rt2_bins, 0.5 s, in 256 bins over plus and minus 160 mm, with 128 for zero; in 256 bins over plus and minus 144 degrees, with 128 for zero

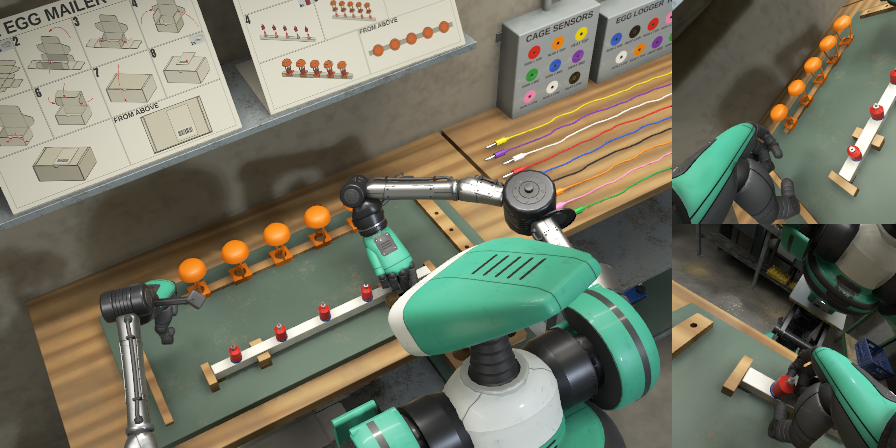R 502 -69 50, 0 -15 -99, -100 1 -1, 16, tips 17 25 106, 17 69 108, 6 43 74, -10 40 65, -22 39 59. L 535 390 180, 0 1 -100, -90 44 0, 17, tips 17 -25 106, 17 -70 108, 6 -44 74, -10 -40 66, -21 -39 59. Base. Camera -423 447 1306, 65 -27 -71, -46 -88 -9

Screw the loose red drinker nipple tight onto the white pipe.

0 129 127 136 134 128 128 214 128 128 128 128 128 128 128 128 128 128 128 129 128 128 128 128 128 128 128 128 128 210 128 128 128 128 128 128 128 128 128 128 128 128 128 128 128 128 128 128
